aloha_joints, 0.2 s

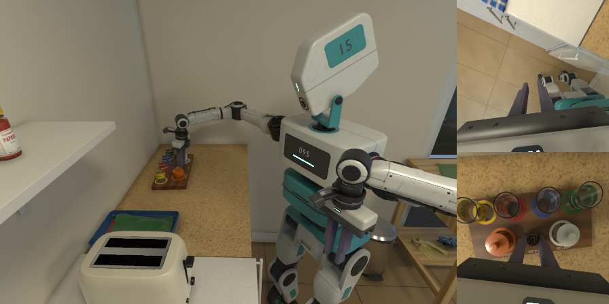R joints 68 90 -71 81 86 -80 35, 385 -646 44, 10 -9 -99, -70 -72 0, 29. L joints 145 68 -118 134 -60 95 -119, 289 269 198, 0 0 -100, -1 -100 0, 24. Torso joints 396. Base. Camera 741 542 729, -43 -78 -45, -87 49 -3
[2.526, 1.195, -2.057, 2.334, -1.052, 1.656, -2.072, 0.19, 1.182, 1.579, -1.248, 1.409, 1.507, -1.394, 0.614, 0.23, 0.396, 0.000, 0.000, 0.000]

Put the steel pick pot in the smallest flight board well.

[2.526, 1.194, -2.057, 2.333, -1.052, 1.656, -2.072, 0.19, 1.180, 1.578, -1.248, 1.409, 1.507, -1.391, 0.615, 0.21, 0.396, 0.000, 0.000, 0.000]
